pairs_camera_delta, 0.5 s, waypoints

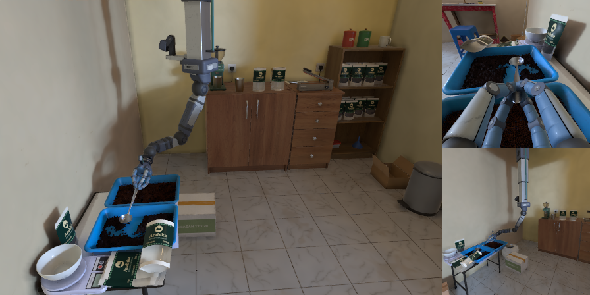R -433 202 1422, -7 70 -72, -70 48 53, 1, tips 0 -8 146, 8 -1 146, 0 9 146, -8 1 147. Base. Camera 912, 0 -91 -42

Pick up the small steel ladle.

position x=+34 y=-67 z=+74 rotation rx=+3.3 ry=+2.9 rz=+15.1 grip=-1 thumb thumb_x=+0 thumb_y=+24 thumb_z=-16 index index_x=-34 index_y=+2 index_z=-26 middle middle_x=+0 middle_y=-34 middle_z=-26 ring ring_x=+36 ring_y=-3 ring_z=-28
